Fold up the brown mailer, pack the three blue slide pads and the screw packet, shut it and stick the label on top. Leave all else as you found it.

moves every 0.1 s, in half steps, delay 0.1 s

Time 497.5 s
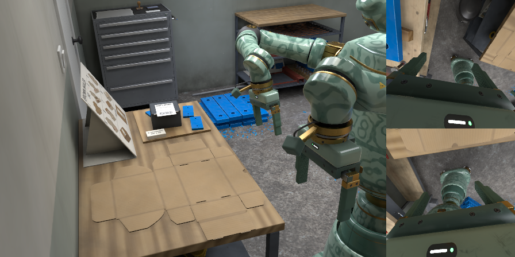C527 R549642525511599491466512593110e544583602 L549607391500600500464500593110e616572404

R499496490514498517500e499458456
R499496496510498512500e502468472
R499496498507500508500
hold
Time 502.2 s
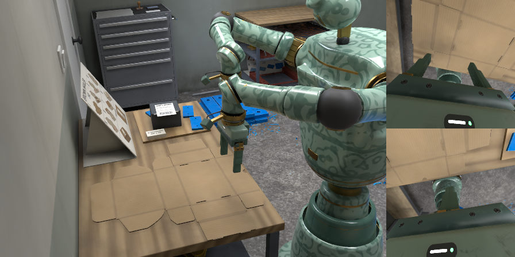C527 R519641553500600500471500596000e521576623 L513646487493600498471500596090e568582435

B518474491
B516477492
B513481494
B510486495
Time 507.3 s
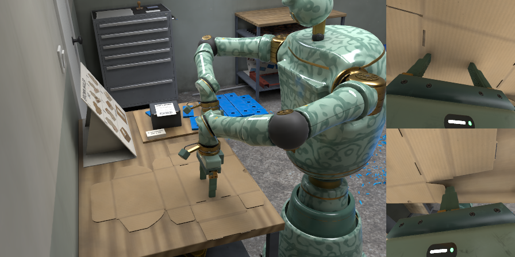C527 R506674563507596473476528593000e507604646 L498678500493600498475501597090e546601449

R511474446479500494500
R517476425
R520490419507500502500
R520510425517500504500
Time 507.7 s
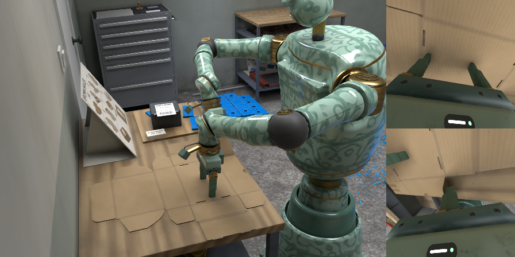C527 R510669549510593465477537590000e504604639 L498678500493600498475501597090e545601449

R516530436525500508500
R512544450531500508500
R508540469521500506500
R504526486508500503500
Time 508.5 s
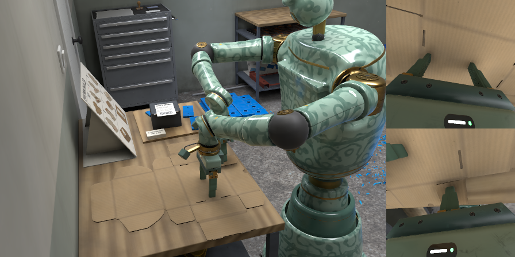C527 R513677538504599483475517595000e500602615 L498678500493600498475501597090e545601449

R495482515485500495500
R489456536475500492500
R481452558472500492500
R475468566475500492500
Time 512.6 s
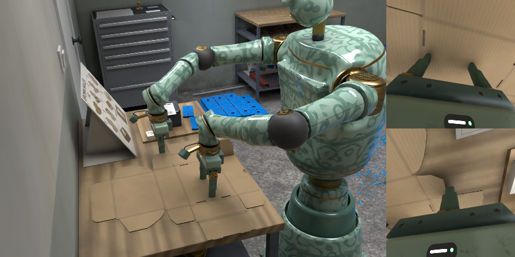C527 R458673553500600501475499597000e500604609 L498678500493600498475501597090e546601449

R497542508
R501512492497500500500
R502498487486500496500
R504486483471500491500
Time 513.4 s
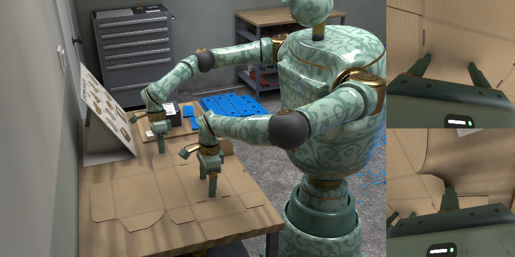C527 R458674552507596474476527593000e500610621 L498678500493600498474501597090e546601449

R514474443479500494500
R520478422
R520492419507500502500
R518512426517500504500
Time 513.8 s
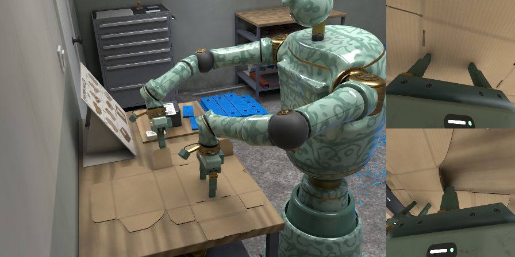C527 R461669541510592463477539589000e500610617 L498678500493600498474501597090e546601449

R518534438525500508500
R514546451531500508500
R508540469522500507500
R501528486508500503500
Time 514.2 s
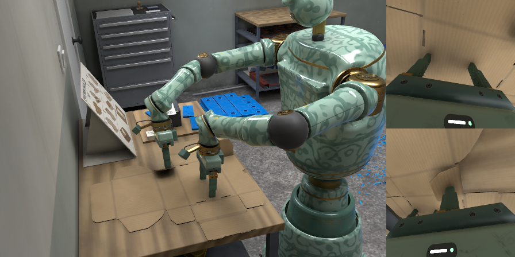C527 R465675528506598479475521594000e502609597 L498678500493600498474501597090e545601449

R497514497503500500500
R499514498 L503522500502500499500
hold
R498510501497500500500
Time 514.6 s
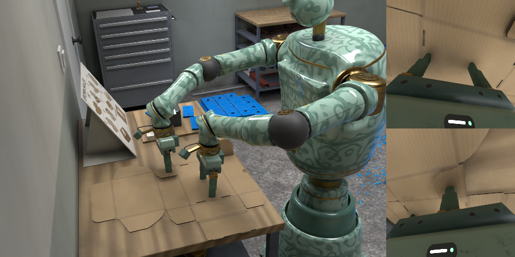C527 R465677526504599484475517595000e503610593 L498678500493600497474501597090e545601449

R493484516486500496500
R487458534475500492500
R486452554472500492500
R494464563479500494500e494488597 L503516500
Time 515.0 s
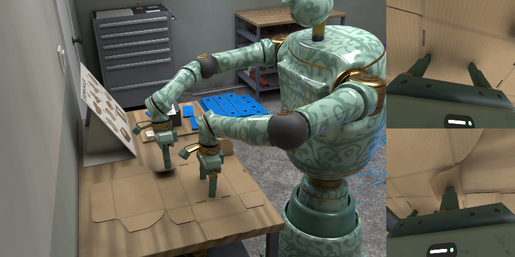C527 R464673529507596474476527593000e501609602 L498678500493600498474501597090e545601449

R532476549499500498500 L505488496
R566482528517500504500 L505458493
R553490513515500503500 L505458493
R521496506 L503482497
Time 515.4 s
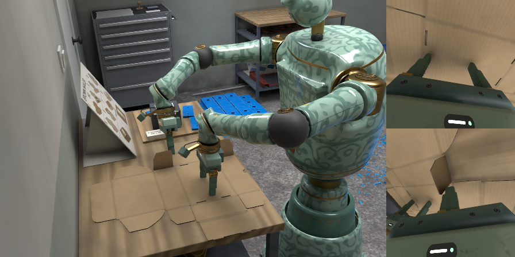C527 R470667539507595471476530592000e500604618 L498674499494600498474500597090e547598448

R503502503
L498500501
hold
hold
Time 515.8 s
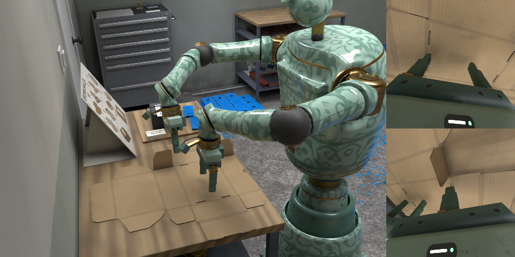C527 R472667540507596474476527593000e500603619 L498672499493600498474500597090e547597447

R503498500
R506498500 L501500502
hold
hold
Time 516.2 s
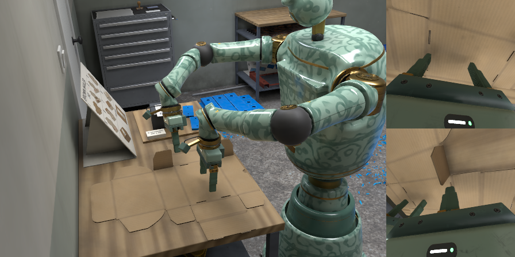C527 R473666540507596474476527593000e500603619 L498671499493600498474500597090e547597447

hold
R503500497501500502540 L506500495500500500460
R518506487507500505540 L529496467500500497460
R534512476514500507540 L556490436500500494460
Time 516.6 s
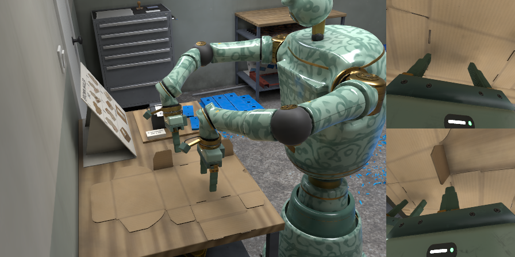C527 R473666539506596475476526593022e500602617 L500671498494600498475500597075e549597445

R542512469515500508540 L570490422502500493460
R542512469516500510540 L573492422502500493460
R539514472516500510515 L574498429502500493460
R539514472515500508500 L579506435500500494483
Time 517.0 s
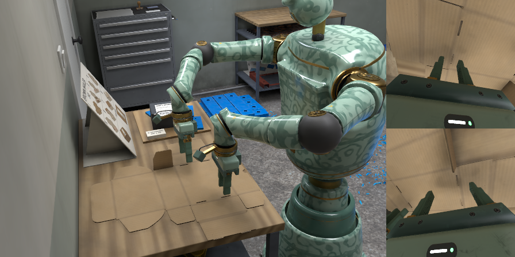C527 R481669533501599485475515596086e500600610 L512669484497600500474500597017e561596433

R539514472515500508500 L584514441
R536516474514500507500 L582516451
R526522481510500505500 L552512471
R516530488505500503500 L519504492
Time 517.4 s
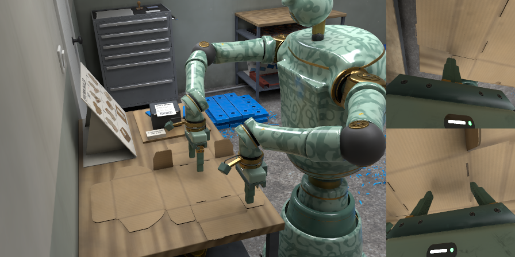C527 R489672527495600496474503597091e501598599 L530672471499600500474499597000e580598423

R507534496
R503534500
R503524500500500500500
R501524502
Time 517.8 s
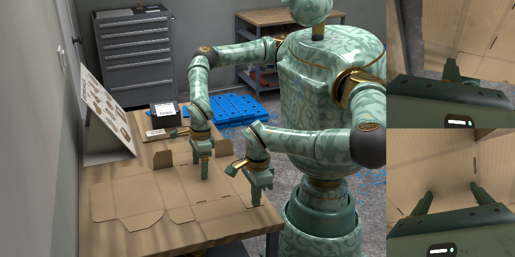C527 R491678526493600499475499597091e502601594 L532672470500600500474500597000e582598422

hold
hold
hold
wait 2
L496500498
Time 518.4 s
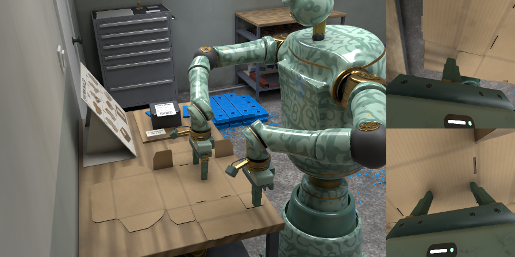C527 R491678526493600499475499597091e502601594 L532672470500600500474500597000e582598422

L493502498
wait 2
L499500498
hold
L499506498
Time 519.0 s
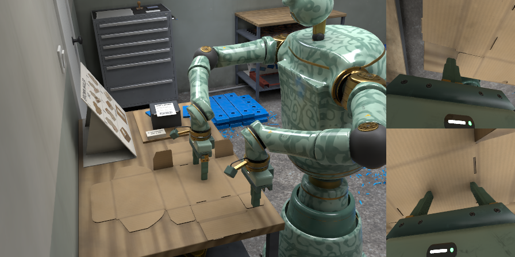C527 R491678526493600499475499597091e502601594 L532673470500600500474500597000e582599422

L500526503
L501538504
L498528501
L497512503
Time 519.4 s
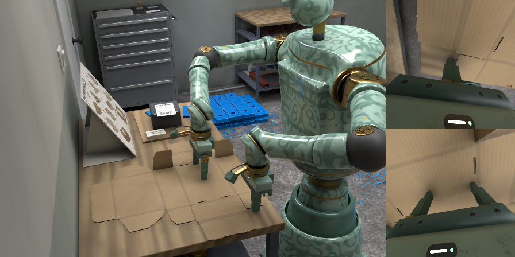C527 R491678526493600499475499597091e502601594 L532678470500600500474500597000e581601423

L495504510
R502524499 L495500515
L495492512
L495482507
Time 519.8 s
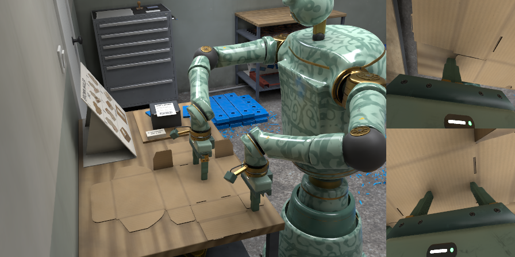C527 R491678526493600499475499597091e502601594 L532678472500600499474501597000e579601423

L495474510
L495472512
L495472515
L495486510
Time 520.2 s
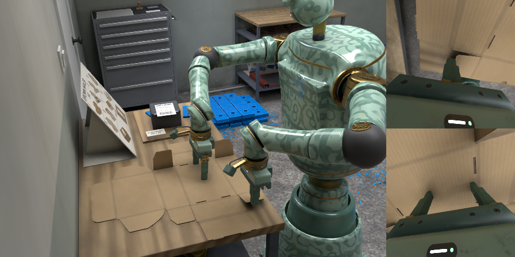C527 R491678526493600499475499597091e502601594 L531673473500600499474501597000e579599424

L501526492
L502552480
L499536493
L497508508506500500500
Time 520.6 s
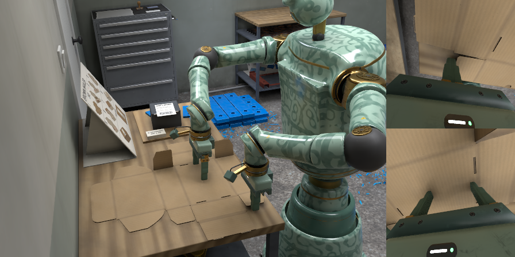C527 R491678526493600499475499597091e502601594 L532678471500600500474500597000e580601423

L496490514520500504500
L495478512531500508500
L493472514535500510500
L494474518536500508500
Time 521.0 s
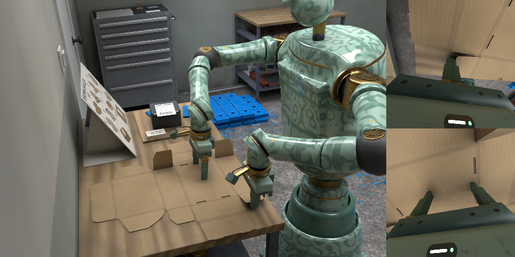C527 R491678526493600499475499597091e502601594 L531674474495598518475481595000e588602420

L493476522535500510500
L489476533529500509500
L483474557518500506500
L479478574506500500500
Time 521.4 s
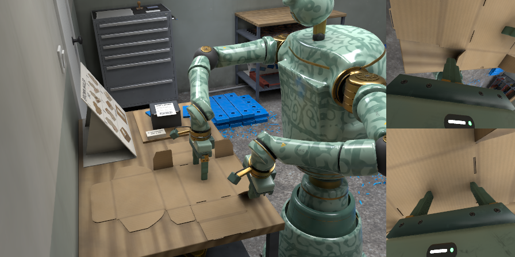C527 R491678526493600499475499597091e502601594 L530670479490592537476462589000e593603419

L477496575492500497500e419486522
L479516571482500494500e398482535
L483534560472500492500e390490550
L487544546471500491500e399498555
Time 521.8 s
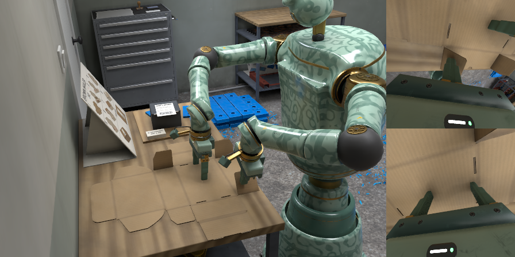C527 R491678526493600499475499597091e502601594 L525670495492596528475471592000e577601424

L491536526483500496500e439502539
L497526508494500500500
hold
L499508498
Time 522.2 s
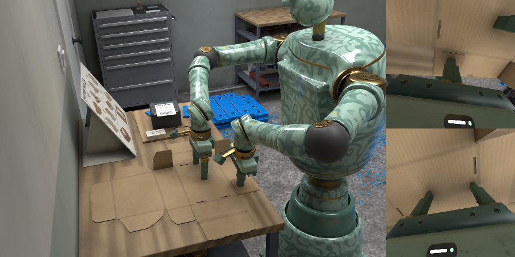C527 R491678526493600499475499597091e502601594 L524676500495598517474482595000e563601432

hold
L499498493504500499500
L505472475517500504500
L511450454528500508500
L516456433531500508500
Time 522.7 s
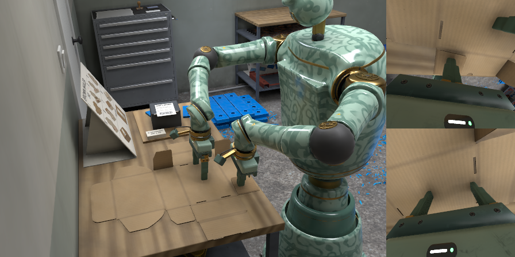C527 R491678526494600499475499597091e502601594 L524674498494597522474477594000e568601429

L523476428521500506500
L532496451501500502500
L541506478483502496500
L547510497471502491500
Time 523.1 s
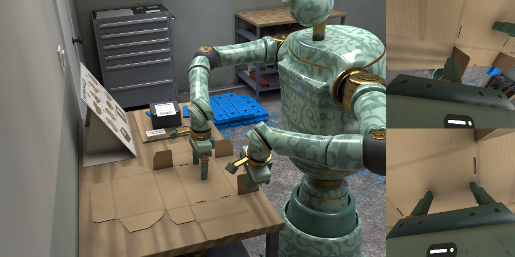C527 R491678526493600499475499597091e502601594 L530668485490593535476463590000e589602420

L551510507466500487500
L550510510464498489500
L541512515468500490500
L516518531478500490500
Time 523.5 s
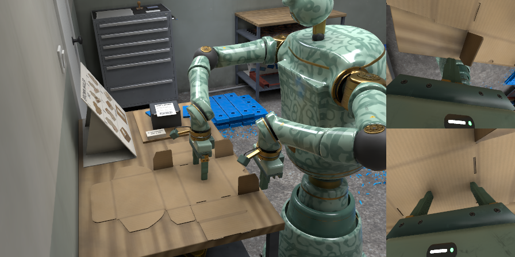C527 R491678526493600499475499597091e502601594 L541670486497599512474487596000e583599422

L495524541488500489500
L491518529
L495506512
L498502504502500499500
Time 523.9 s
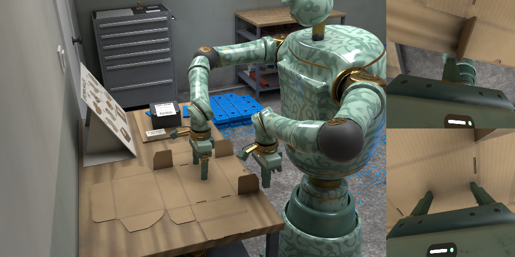C527 R491678526494600499475499597091e502601594 L543674493503600501474500596000e568598429

hold
hold
hold
L487500490
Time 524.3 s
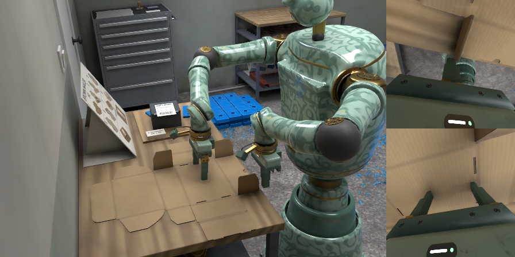C527 R491678526493600499475499597091e502601594 L543674494503600501474500596000e567598429

L477500483
L481494487499502498500
L486486493500500497500
L482478494502500496500
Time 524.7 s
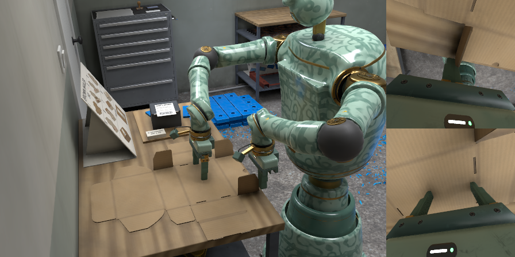C527 R491678526493600499475499597091e502601594 L540673492505600501474500597000e568597429

L478472493500500494500
R503524500 L468464490500500494500
L461460489502500493500
L453462488502500493500
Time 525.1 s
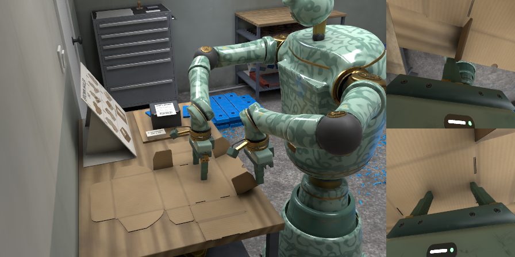C527 R491678526493600499475499597091e502601594 L537667490509600502474500597000e567594430

L444470487502500496500
L439480484502498496500
L435490482502498493500
L432506482502500493500
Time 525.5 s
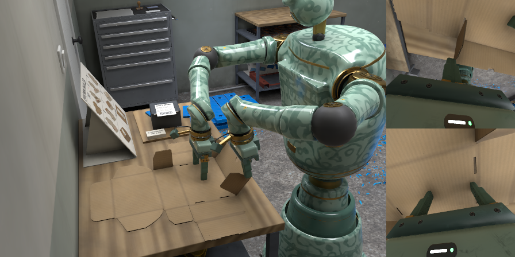C527 R491678526493600499475499597091e502601594 L527660488515599504474500597000e564590432

L433518484502500493500
L458518488
L489508496498500501500
L511492501497500508500
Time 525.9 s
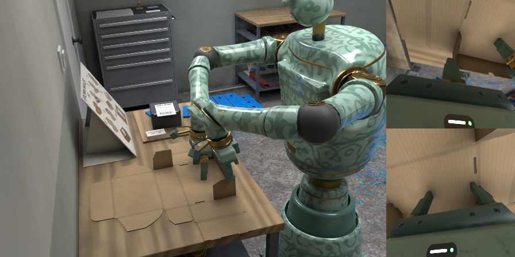C527 R491678526493600499475499597090e502601594 L515660485521598506474499597000e558591437

L522474505495500515500
L496472498493500522500
L460484487492500525500
L440506470494500518500
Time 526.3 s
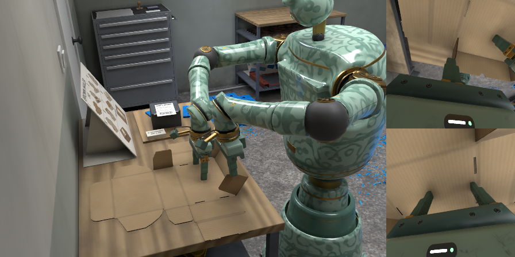C527 R491678526493600499475499597090e502601594 L517656485510599503474500597000e562588435

L436524453498500510500
L435536440500500506500
L436542434
L433544431
